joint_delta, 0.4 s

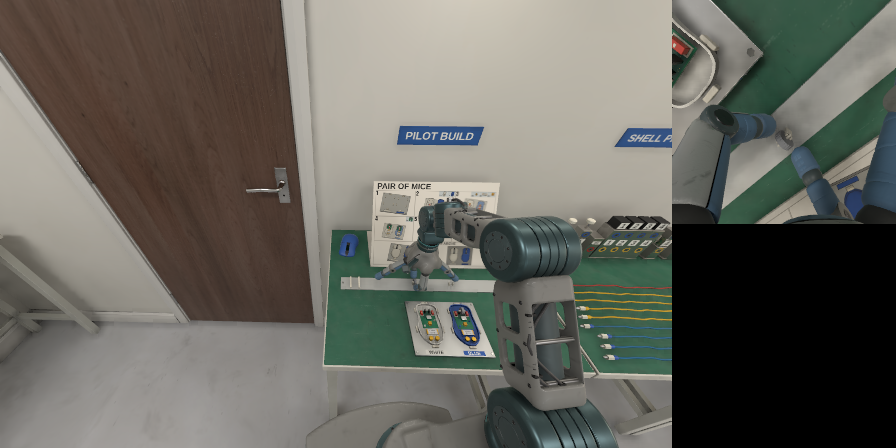R joints 87 -84 36 91 0 53 8, 502 -185 27, 0 0 -100, 98 -18 0, 28, tips 0 -24 158, 123 0 138, 0 24 158, -124 0 138. Torso joints 527. Base. Camera 24 150 709, 76 -11 -64, -15 -99 0

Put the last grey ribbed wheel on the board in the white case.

R500500500500500500500488t500507500i500500500m500493500r501500501 B500500500
